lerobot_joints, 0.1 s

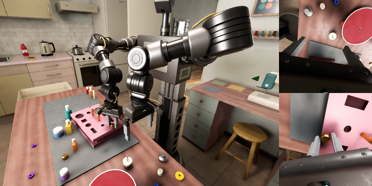R joints 98 -11 -122 81 -57 12 -24, 494 40 927, 0 0 -100, 47 -88 0, 33. L joints 112 35 -120 110 -68 12 73, 500 270 1042, 0 0 -100, 100 0 0, 110. Torso joints 810. Base. Camera 788 589 1413, -60 -67 -43, -75 66 2
{"right_j1.pos": 97.6, "right_j2.pos": -11.2, "right_j3.pos": -122.4, "right_j4.pos": 81.5, "right_j5.pos": -57.2, "right_j6.pos": 12.0, "right_j7.pos": -24.0, "right_grip.pos": 30, "left_j1.pos": 112.4, "left_j2.pos": 35.2, "left_j3.pos": -120.1, "left_j4.pos": 110.4, "left_j5.pos": -68.3, "left_j6.pos": 11.5, "left_j7.pos": 72.6, "left_grip.pos": 100, "t1.pos": 810.3, "forward.pos": 0.0, "left.pos": 0.0, "turn_left.pos": 0.0}

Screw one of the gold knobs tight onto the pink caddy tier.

{"right_j1.pos": 97.9, "right_j2.pos": -11.4, "right_j3.pos": -123.1, "right_j4.pos": 81.4, "right_j5.pos": -56.4, "right_j6.pos": 12.5, "right_j7.pos": -55.9, "right_grip.pos": 30, "left_j1.pos": 112.4, "left_j2.pos": 35.2, "left_j3.pos": -120.1, "left_j4.pos": 110.4, "left_j5.pos": -68.2, "left_j6.pos": 11.5, "left_j7.pos": 72.6, "left_grip.pos": 100, "t1.pos": 811.0, "forward.pos": 0.0, "left.pos": 0.0, "turn_left.pos": 0.0}
